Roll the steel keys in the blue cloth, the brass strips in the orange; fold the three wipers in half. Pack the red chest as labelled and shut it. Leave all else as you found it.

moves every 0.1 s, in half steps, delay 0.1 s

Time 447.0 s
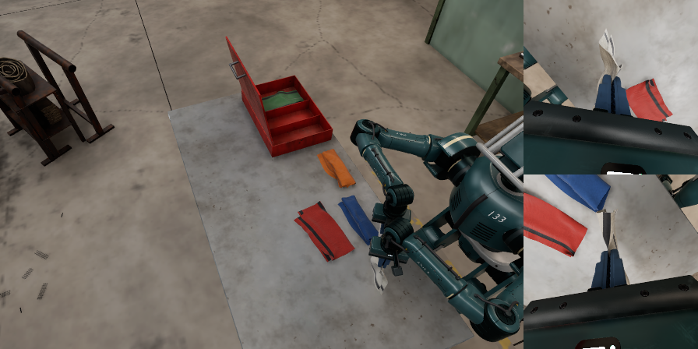C551 R597781405501600501594500466002e586735479 L586780375501600500406501534003e633735318

R488490515500534500500 L455490531502534501500
R486492514500534500500 L455490531500534500500
R487492512500534500500 L457494531499534502500
R488494510500532500500 L456494533499534502500e480494555
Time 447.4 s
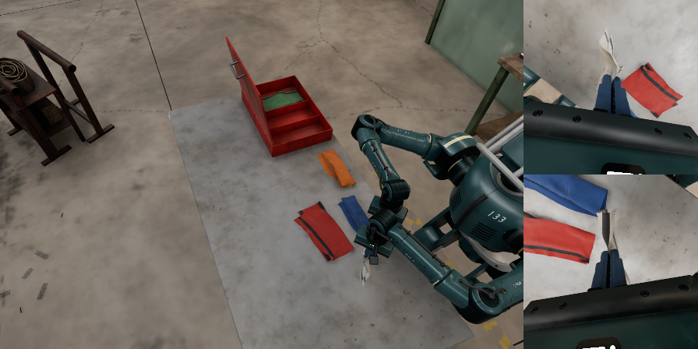C551 R594778409501600501580500440002e587733483 L575778383501600500420501559003e628735329

R488496510500532500500 L456494533499534502500e481492559
R486496510502534501500 L457496536499534502500e485496559
R487496508502532501500 L460500535501532503500e485500558
R492498506500518500500 L475500521502520501500
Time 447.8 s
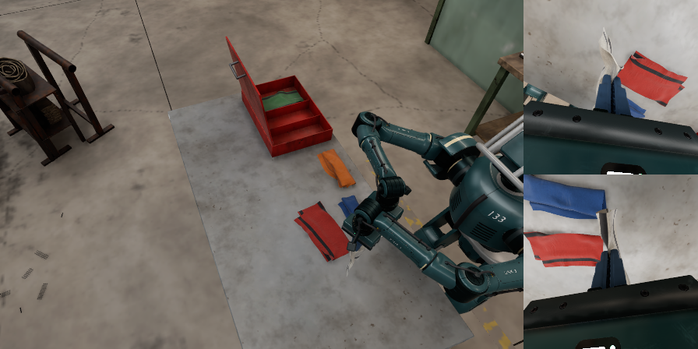C551 R591778411501600501565501424002e588732485 L567777390500600500435500576003e624734343

L492500506500506500500
hold
R501500498500500500500 L501500498
hold
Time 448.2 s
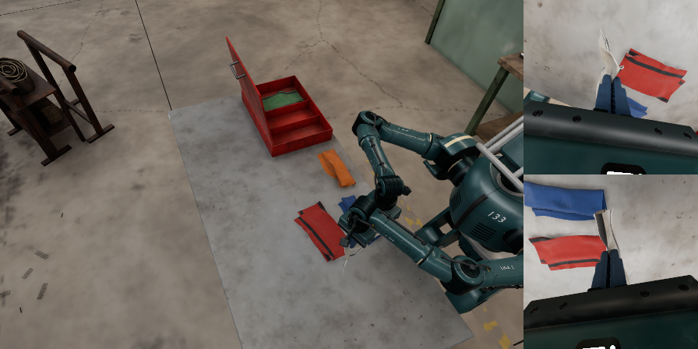C551 R591778411501600501563500423002e588732485 L566777390500600500437500577003e624734345

hold
hold
hold
hold
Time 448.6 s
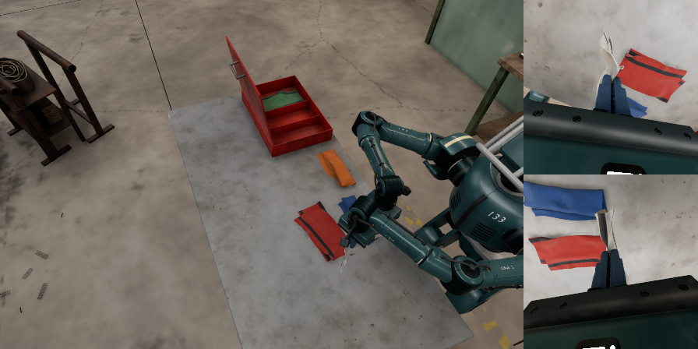C551 R591778411501600501563500423002e588732485 L566777390500600500437500577003e624734344

B501496497
B501491492
B502486487
B502481483
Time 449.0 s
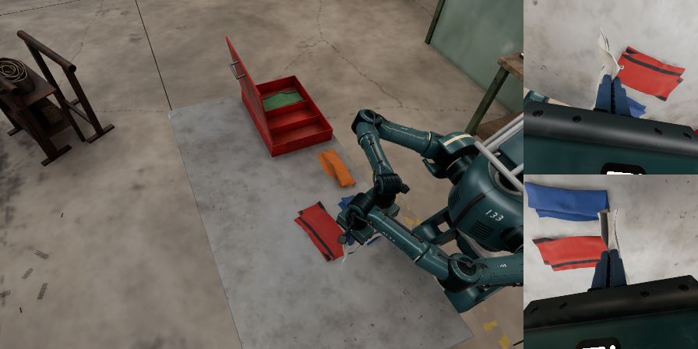C551 R589778416501600501562500421002e588732490 L564777396500600500438500579003e621734349

B503477480
B503473477
B503470473
B504467471
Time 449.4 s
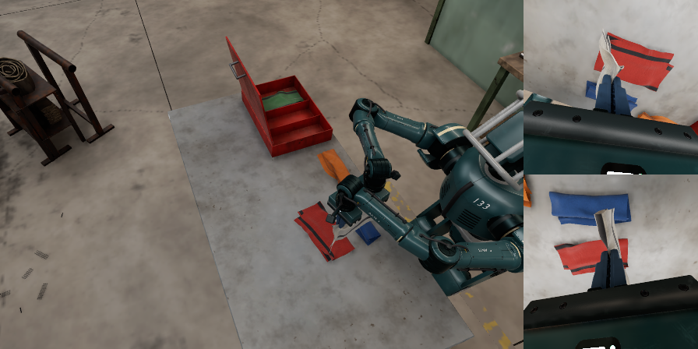C551 R584778434501600501556500417002e588732508 L558777416500600500444500583003e611734365

B504465469
B504464468
B504464468
R502500500 B504465468
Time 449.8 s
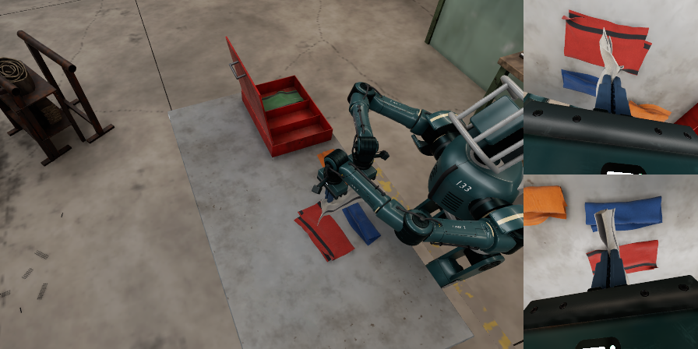C551 R580778462501600501547500412002e591732532 L551777447500600500453500588003e600734387

B504466469
B504467471
B503469473
B503472475
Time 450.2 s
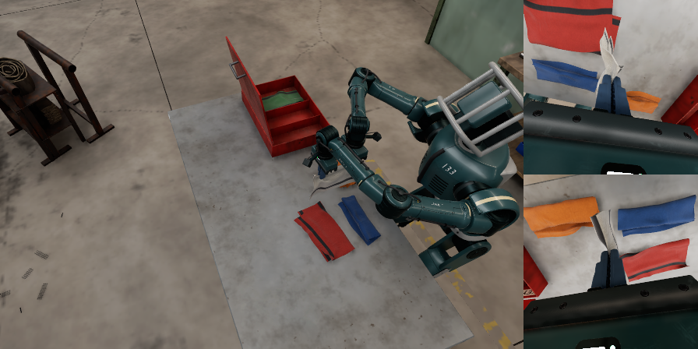C551 R578778485501600500539500408002e596732555 L549777472500600500461500592003e592734409

B503476479
B502481483
B502486487
B501490491
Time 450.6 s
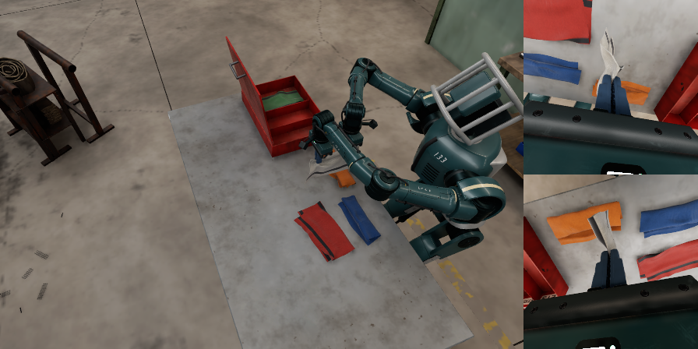C551 R578778496501600500534500406002e600732568 L548777485500600500466500594003e587734423

B501495495
B501498499
B501498500
B501496500
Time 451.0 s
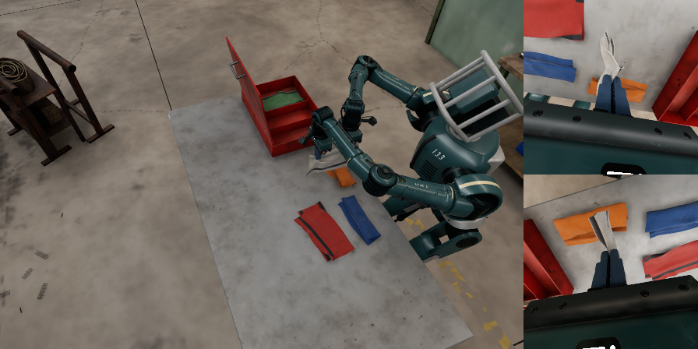C551 R578778499501600501534500406002e600732570 L548777488500600500466500594003e587734425

B502493500
B504490500
B505488500
B505486500
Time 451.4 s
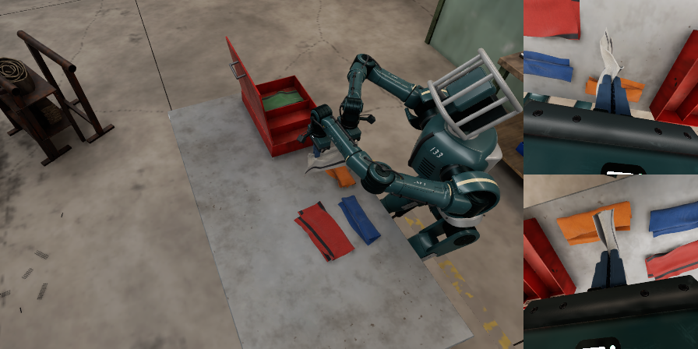C551 R576778503501600501534500406002e599732574 L546777493500600500466500594003e585734429

B505484500
B506482500
B508480500
B509478500
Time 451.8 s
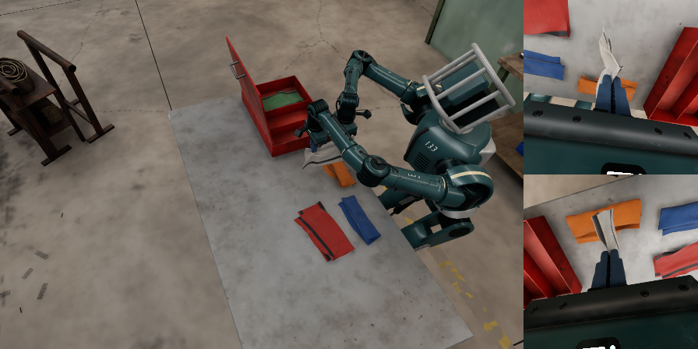C551 R574778512501600501534500406002e596732582 L543777501500600500466500594003e583734437

B509476500
B509474500
B510473500
B511471500
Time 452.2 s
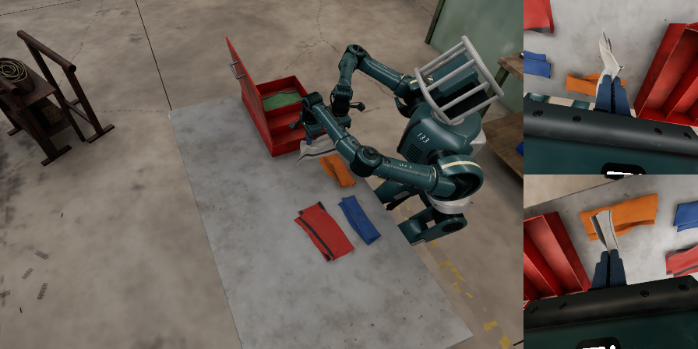C551 R570778522501600500534500406002e592732593 L540777511500600500466500594003e578734448

B511470500
B511468500
B512467500
B513465500
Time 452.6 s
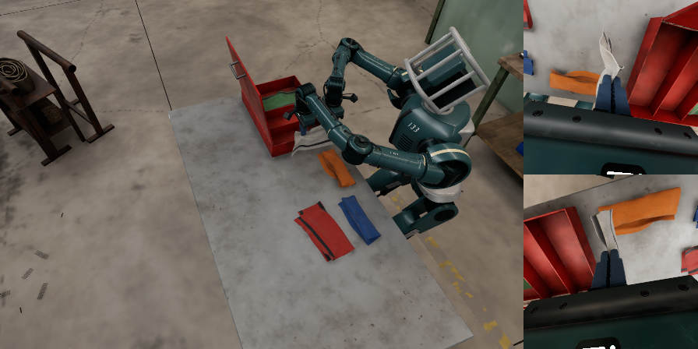C551 R564778538501600501534500406002e587732607 L534777527500600500466500594003e573734462

B514464500
B514464500
B514463500
B514462500
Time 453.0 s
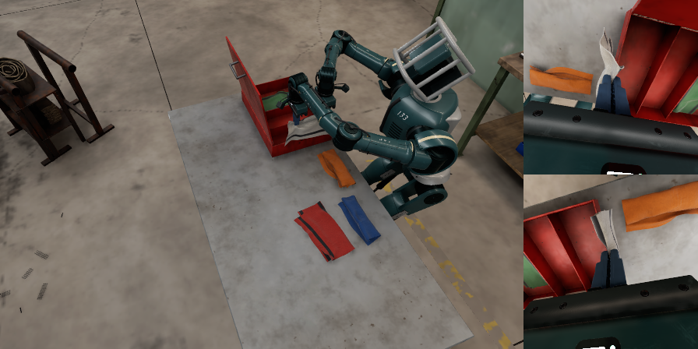C551 R559778552501600501534500406002e581732623 L529777541500600500466500594003e567734479

B514461500
B514461500
B514461500
B515460500
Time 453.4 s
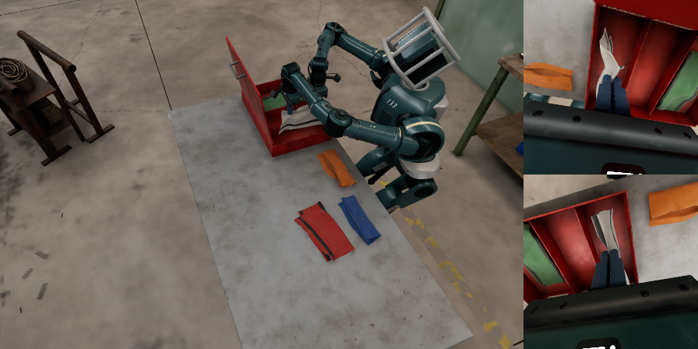C551 R553778570501600500534500406002e575732641 L522777559500600500466500594003e561734496

B515460500
B515460500
B514461500
R500500500 B514461500
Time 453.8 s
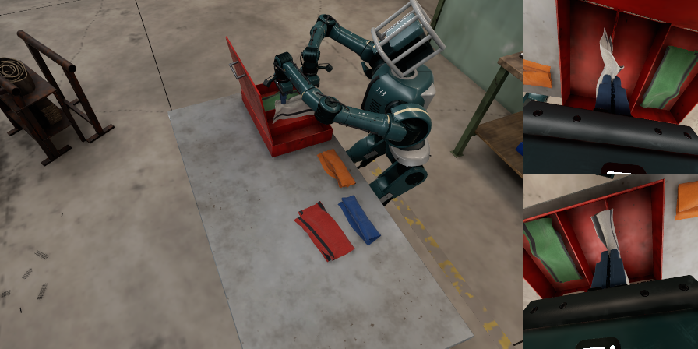C551 R546778589501600500534500406002e569732658 L515777579500600500466500594003e555734514

B514462500
B514462500
B514463500
B514464500
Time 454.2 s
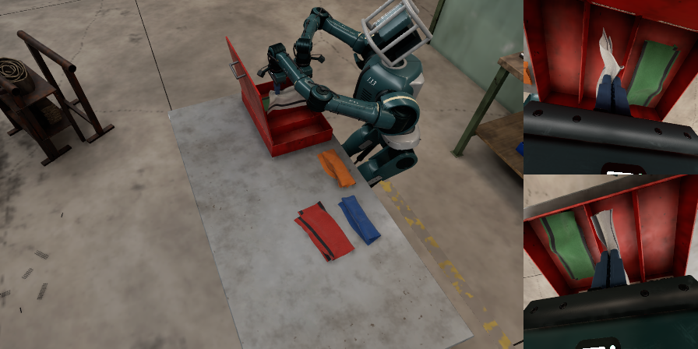C551 R540778604501600500534500406002e562732675 L510777593500600500466500594003e549734531

B513465500
B512465500
B512467500
B512468500
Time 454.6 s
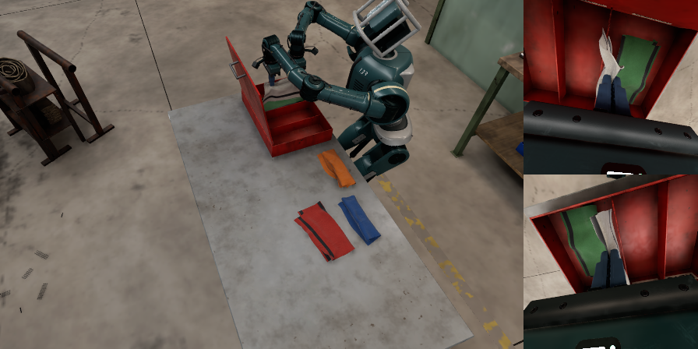C551 R534778622501600500534500406002e557732691 L504777611500600500466500594003e543734546

B511470500
B511471500
B510473500
B509475500
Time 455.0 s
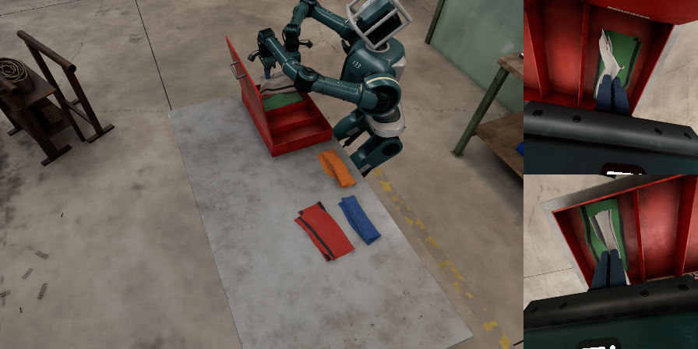C551 R529778634501600500534500406002e552732704 L499777623500600500466500594003e538734559

B509477500
B508478500
B507480500
B506482500
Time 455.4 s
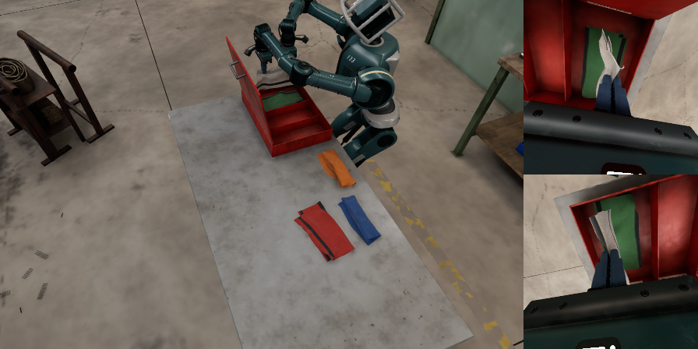C551 R526778642501600500534500406002e549732713 L496777632500600500466500594003e535734569

B506485500
B505487500
B504489500
B503491500
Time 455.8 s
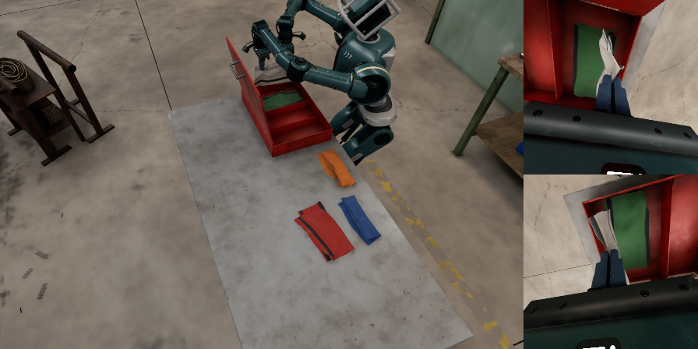C551 R524778648501600500534500406002e546732719 L494777637500600500466500594003e533734575

B503493500
B502496500
hold
hold
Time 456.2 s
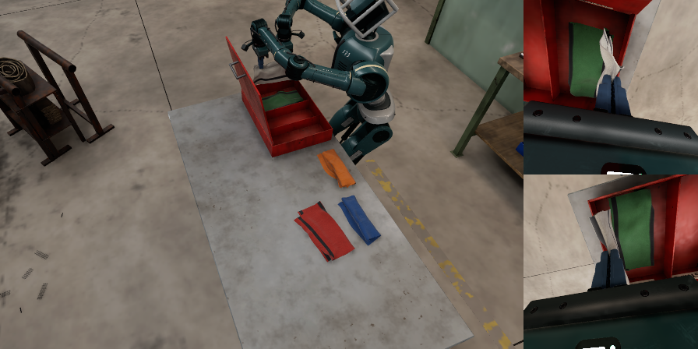C551 R523778650501600500534500406002e546732722 L493777639500600500466500594003e532734577

hold
hold
hold
hold
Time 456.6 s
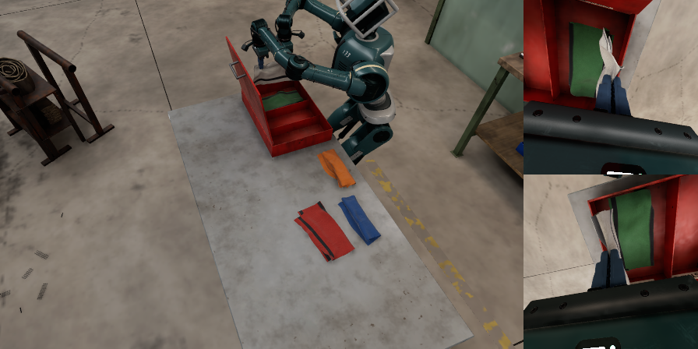C551 R523778650501600500534500406002e546732721 L493777639500600500466500594003e532734577

hold
hold
hold
hold
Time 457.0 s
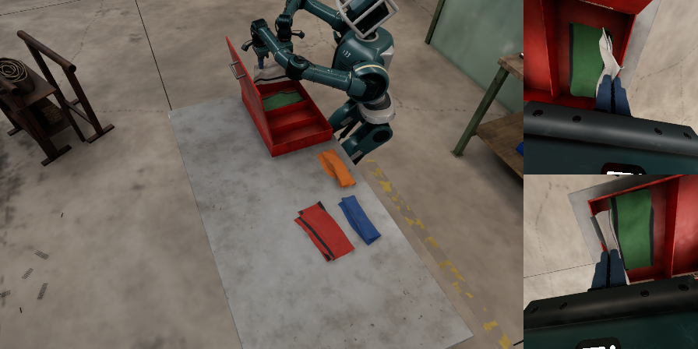C551 R523778650501600500534500406002e546732721 L493777639500600500466500594003e532734577

hold
hold
hold
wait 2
R514506462 L514508462
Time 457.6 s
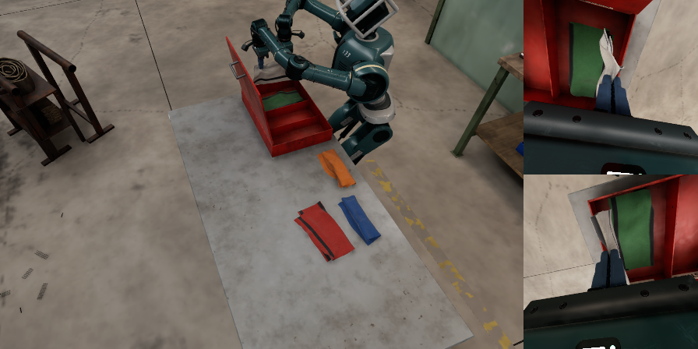C551 R523778650501600500534500406002e546732721 L493777639500600500466500594003e532734577

R526512426 L526516428
R526516420500500502500 L526520420
R522520440 L522522438
R516524460 L516528460
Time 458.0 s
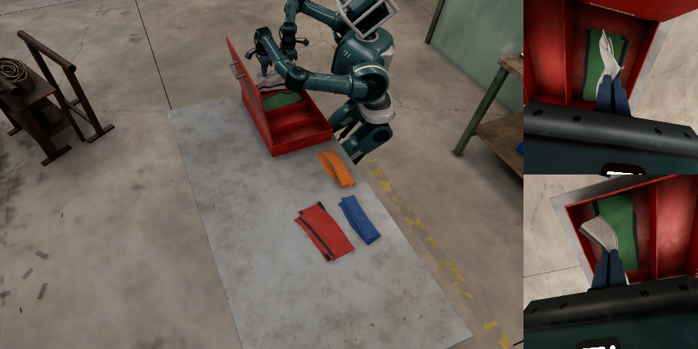C551 R529781635500600501534501406002e539732710 L498781625500600500466500594003e530737558

R510528472 L510532472e502510466
R508534478 L508534478500502500500
R506536484 L506534482
R504536488e494510492 L504534488
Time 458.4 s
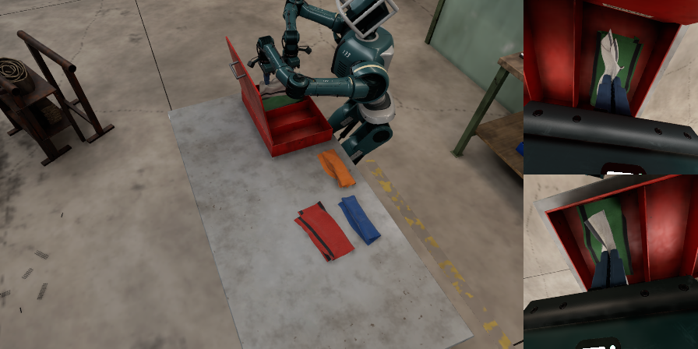C551 R531789630500600500533500406002e536735705 L500789619500600500467500594003e531741552

R504534492 L502534492
R502530498498500500500 L502530498498500500500
R502526502496500500500 L502526500496500498500
R502524504494500498500 L500524502496500498500
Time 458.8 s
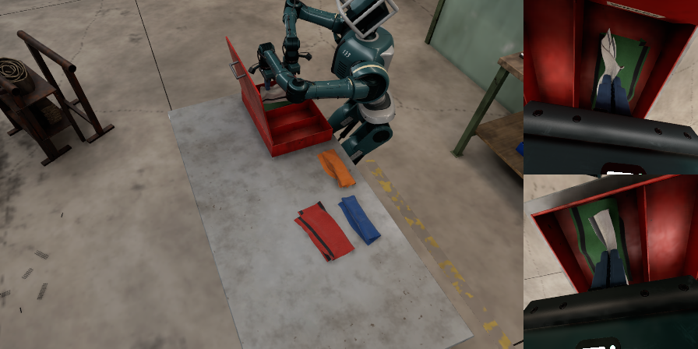C551 R531795629500600499534499406002e536738705 L501795619501600499467502594003e530744551

R500524504494502498500 L500524504496500498500
R496526510492502498500 L498526510492500498500
R494528518490500496500 L494528518488500498500
R494530524488500494500 L492530524486502496500
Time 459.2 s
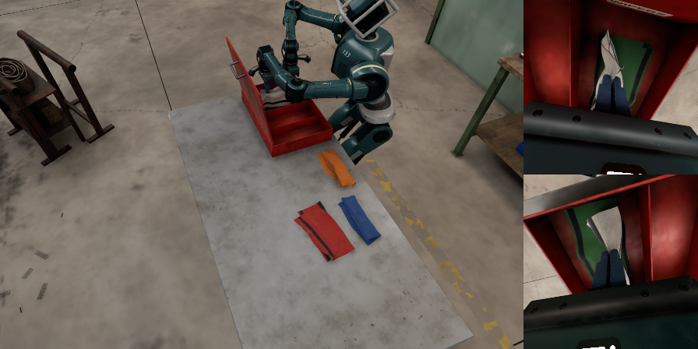C551 R530801631503600493533492406002e537743710 L500801621503600493467508594003e529746557

R492530526486500496500 L490530526486502496500
R492526524486500496500 L492526524488500496500
R494524522488500496500 L494522522488500496500
R494522520488500496500 L494522518488500498500
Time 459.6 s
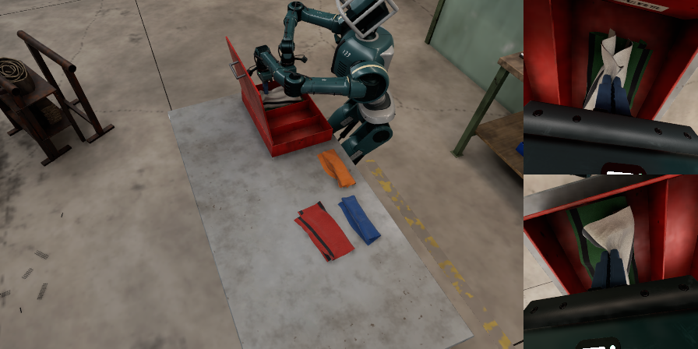C551 R528808637506598482533481407002e542749720 L498808627507598482468520593003e529749569

R494522518488500494500 L494522518488500498500
R494520518488500494500 L494522518486500496500
R494522518486500496500 L494524518486500496500
R496526518486500496500 L494526518486500496500
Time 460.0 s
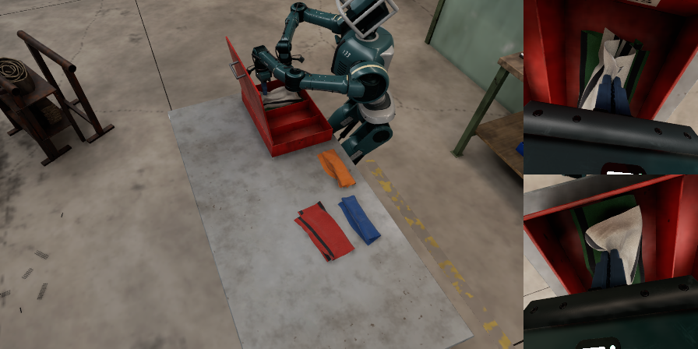C551 R527813641510595472532470410002e547754727 L497813631510596472468530590003e531752582

R496528518486500494500 L494528516486500496500
R496528516486500494500 L494528516486502496500
R496528514488500496500 L494522516488502498500e532536568
R496522510490500498500 L498518508492500498500e526540548
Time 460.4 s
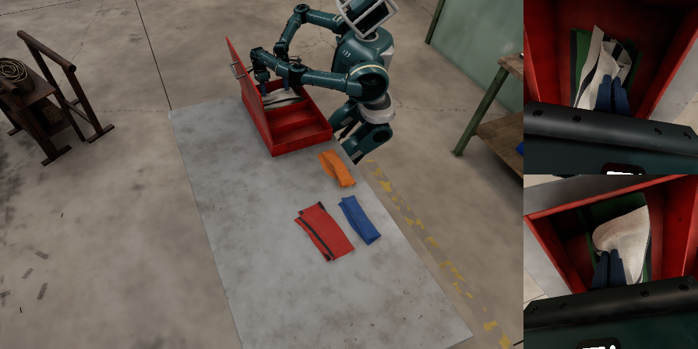C551 R526818644513592463531461413002e552759732 L496818634512592464470538587003e537758597

R498510504 Le512522520
hold
hold
hold
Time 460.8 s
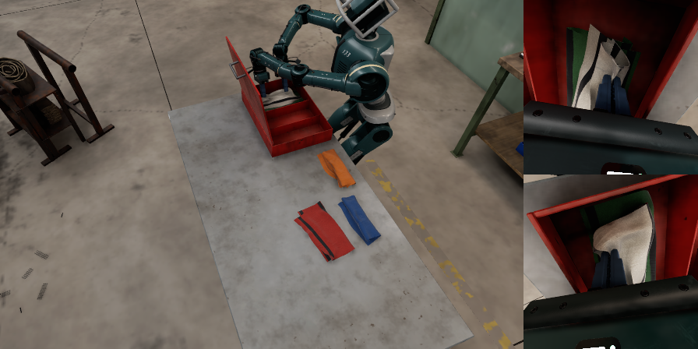C551 R526819645513591461531459414002e553759732 L496819634513592462470540587003e539761599

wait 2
L500500500
R500496500502500500500 L500498500
R500482500508500502500 L500482500506500502500
R502468498514500504500 L500466498514500504500
R502462496516500506500 L502462494518500506500
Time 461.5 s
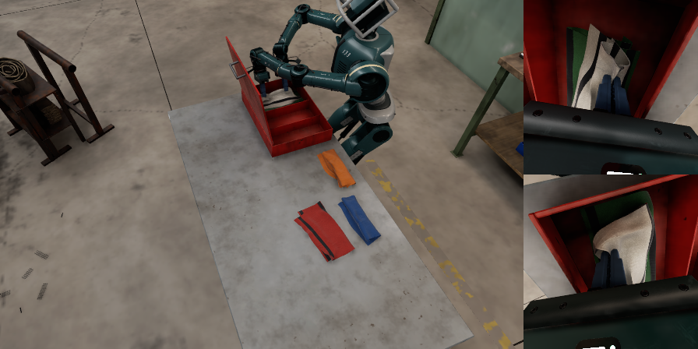C551 R526817645512593465531463412002e551757731 L496816634512593465469536588003e536760593

R504460494518500506500e478462480 L504464492518500506500
R506460490516500504500 L506462490516500504500
R508462484514500504500 L508460484514500504500
R510462480514500504500 L508460480514500504500e488476434
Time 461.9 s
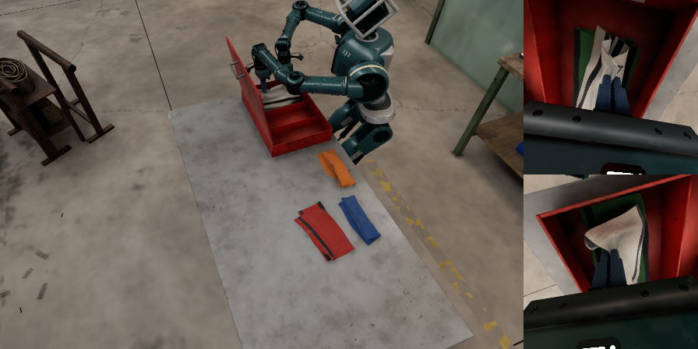C551 R527808643508597477532476409002e547749726 L497808632507597478468523592003e531758578

R512462478514500506500 L510462476514500504500e490470432
R512466476514500506500 L512466474514500504500e494480434
R514472474514500504500 L512472474514500504500e498492436
R514476472512500502500 L512478474512500502500
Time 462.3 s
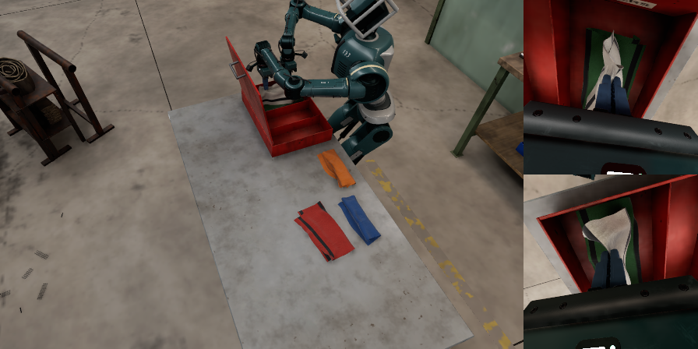C551 R530799637504599489533489406002e541743718 L500799626503599490467510594003e529753564

R512478472510500502500 L512480472508500502500
R512480472508500504500 L514482470508500502500
R514484470508500504500 L514484470508500504500
R514488468508500502500 L514490468508500504500
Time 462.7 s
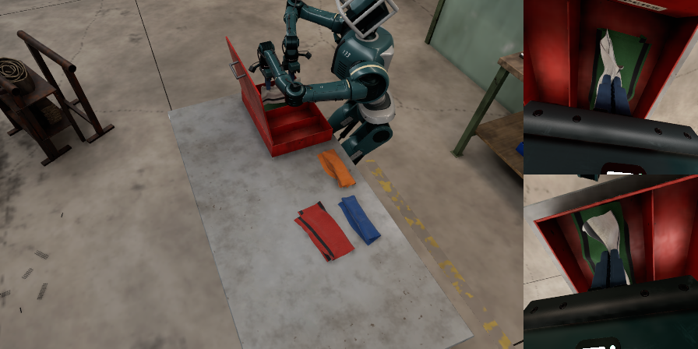C551 R533796632501600495533495406002e537738708 L502795620501600496467504594003e530754553

R512492470508500502500 L512492472508500502500
R508496482 L506496484
L502498494
R500500502
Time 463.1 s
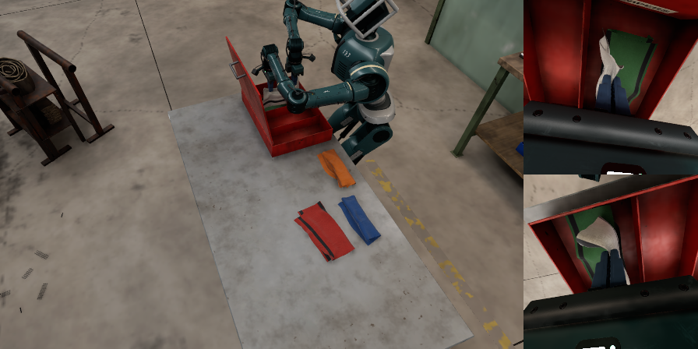C551 R535794627500600500533500406002e535736702 L504794615500600500467500594003e531754547

hold
hold
hold
hold
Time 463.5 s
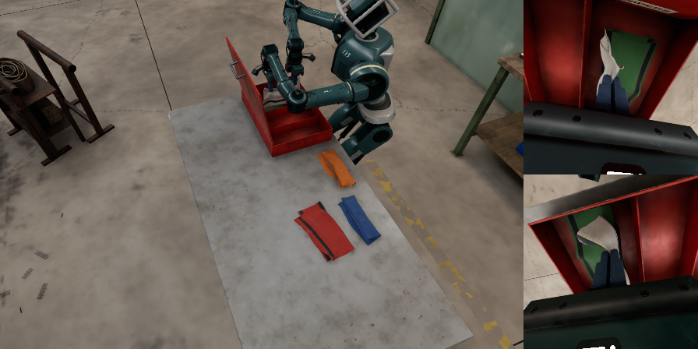C551 R535794627500600500533500406002e535737703 L504794615500600500467500594003e531754547

hold
hold
hold
hold
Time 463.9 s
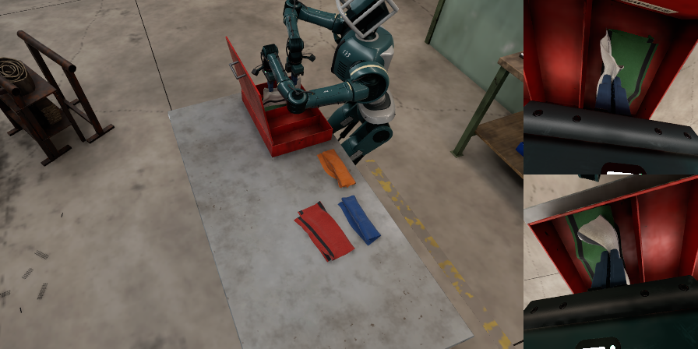C551 R535794627500600500533500406002e535737703 L504794615500600500467500594003e531754547

hold
hold
hold
hold
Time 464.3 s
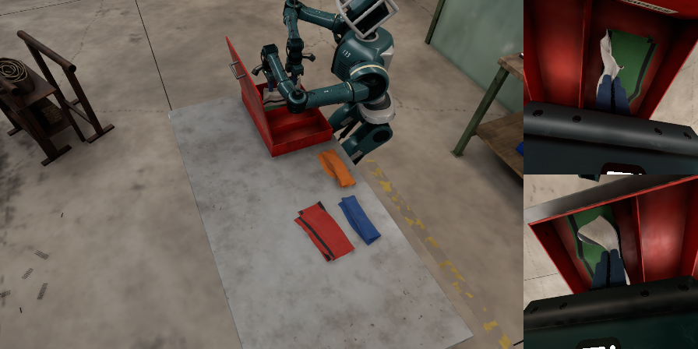C551 R535794627500600500533500406002e535737703 L504794615500600500467500594003e531754547

hold
hold
hold
hold
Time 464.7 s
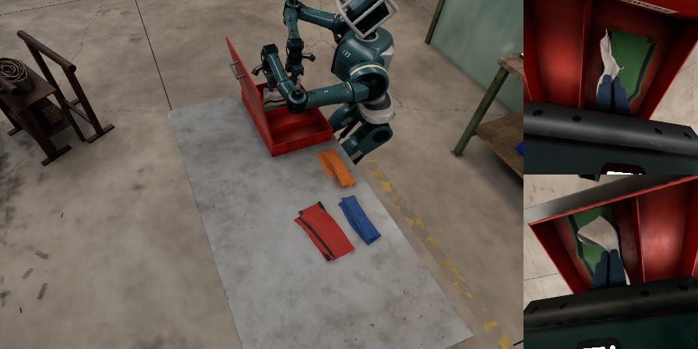C551 R535794627500600500533500406002e535737703 L504794615500600500467500594003e531754547

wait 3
R488492526506500502500 L488492528506500502500
R476484552512500504500 L476486554512500504500
R474488562514500504500 L472486560514500506500
R476494558514500504500 L474494554514500506500
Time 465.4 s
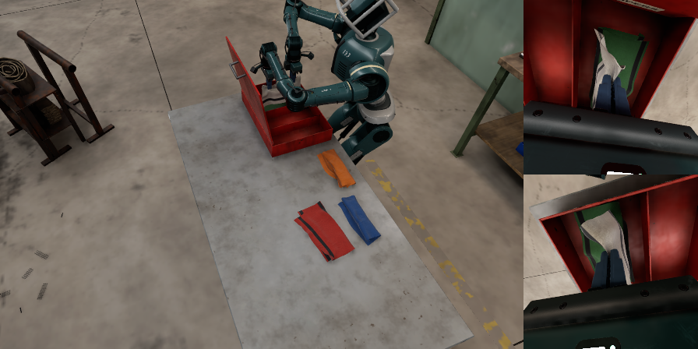C551 R531792636498600506533506406002e537735708 L500792624498600507467493594003e530754553

R476504554514500506500 L476504554514500506500
R478512554514500506500 L478512554514500506500
R482520546514500504500e508498516 L482520546514500506500
R486526534512500504500e504498506 L486526534512500504500
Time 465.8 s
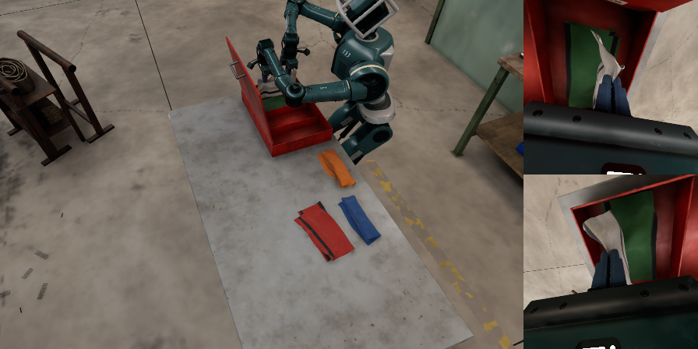C551 R526794647494599516533517407002e540735713 L496794636494598517468482593003e529756560

R492528518510500504500 L492528518510500504500
R498526504506500502500 L498526506
R502524498506500502500 L500524498504500502500
R502522498 L500522496506500502500
